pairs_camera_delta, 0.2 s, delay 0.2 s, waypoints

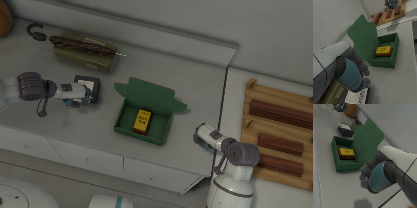R 181 155 1211, -16 31 94, -54 -82 18, 0, tips 20 50 152, 30 64 155, 6 64 154. L -317 -3 1229, 4 38 93, -92 38 -12, 9, tips 22 -40 154, 29 -68 155, 6 -71 154. Base. Camera 1342, 9 -42 -90

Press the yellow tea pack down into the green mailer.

R: position x=+0 y=+0 z=+0 rotation rx=+0.0 ry=-0.3 rz=-0.4 grip=+1 thumb thumb_x=+0 thumb_y=+1 thumb_z=+0 index index_x=+0 index_y=-2 index_z=+0 middle middle_x=+0 middle_y=+0 middle_z=+0 | L: position x=+0 y=+0 z=+0 grip=-9 thumb thumb_x=+0 thumb_y=-6 thumb_z=+0 index index_x=+0 index_y=+3 index_z=+0 middle middle_x=+0 middle_y=+5 middle_z=+0 | base forward=+0 left=+0 turn_left=+0.0
